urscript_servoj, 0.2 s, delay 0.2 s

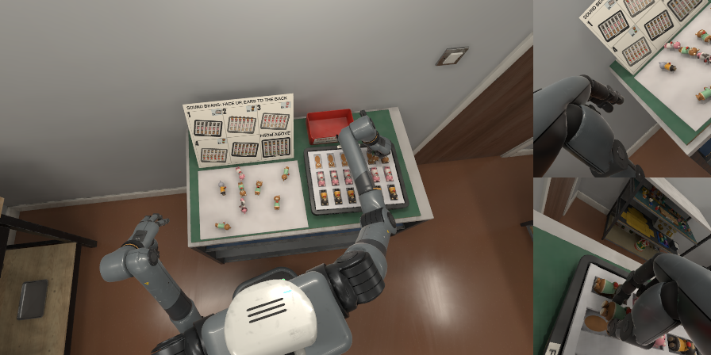R joints 15 43 0 69 7 -103 111, 452 -639 972, 0 0 -100, -56 -83 0, 8, tips 17 29 123, 25 62 125, 6 45 63, -14 43 56. L joints -2 1 6 144 22 -109 -19, 419 249 1111, 0 -1 -100, -89 45 0, 96, tips 17 13 122, 29 -106 123, 6 -107 125, -18 -107 121. Torso joints 812. Base. Camera 129 -19 2093, 33 -13 -93, -39 -92 -1
servoj([0.2662, 0.7462, 0.0054, 1.2006, 0.1255, -1.8033, 1.9292]) # right
rq_move(234) # right
set_thumb([0.017, 0.029, 0.123]) # right
set_index([0.025, 0.062, 0.125]) # right
set_middle([0.006, 0.045, 0.063]) # right
set_ring([-0.014, 0.043, 0.056]) # right
servoj([-0.0281, 0.0261, 0.1058, 2.5108, 0.3849, -1.8949, -0.3303]) # left
rq_move(0) # left
set_thumb([0.017, 0.013, 0.122]) # left
set_index([0.029, -0.106, 0.123]) # left
set_middle([0.006, -0.107, 0.125]) # left
set_ring([-0.018, -0.107, 0.121]) # left
set_torso([0.812])
set_base([0.000, 0.000, 0.0000])

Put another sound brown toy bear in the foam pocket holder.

servoj([0.2456, 0.7303, -0.0238, 1.1755, 0.1184, -1.7164, 1.9045]) # right
rq_move(255) # right
set_thumb([0.018, 0.035, 0.122]) # right
set_index([0.024, 0.056, 0.123]) # right
set_middle([0.006, 0.044, 0.064]) # right
set_ring([-0.013, 0.043, 0.056]) # right
set_base([0.000, 0.000, 0.0003])
